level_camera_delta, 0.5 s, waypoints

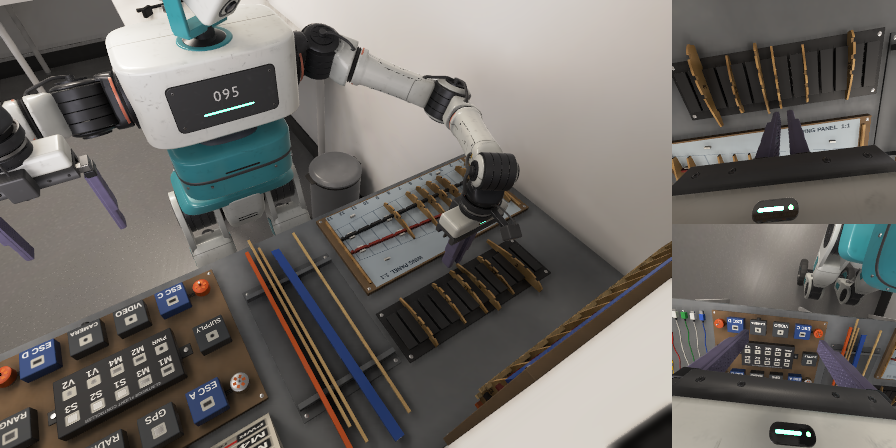R -425 483 374, 0 100 0, 88 0 47, 128. L 261 675 462, -2 100 1, -86 -1 -50, 13. Base. Camera 1535, 1 77 64, 100 -1 0

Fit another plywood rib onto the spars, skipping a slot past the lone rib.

R500500500500500500500 L539507443499500498500 B500500500
